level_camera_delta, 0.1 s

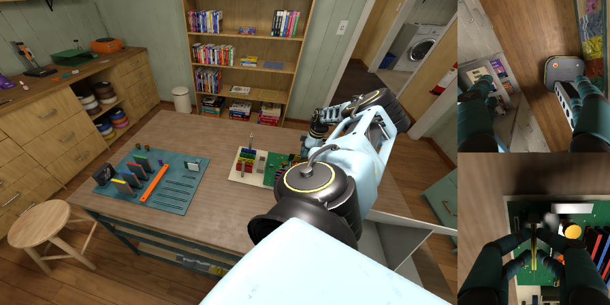R 365 586 577, -1 100 1, -27 1 -96, 2, tips 19 -9 130, 19 9 131, -19 9 130, -19 -9 130. L -409 429 -231, 0 100 0, 58 0 82, 112, tips 19 66 131, 19 -66 131, -19 -66 131, -19 66 131. Base. Head -55 44. Camera 660, 0 70 72, 100 0 0

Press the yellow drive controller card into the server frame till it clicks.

R500501499500500500504t500497500i500503500m500503500r500497500 L500500501500500500500 B500500500
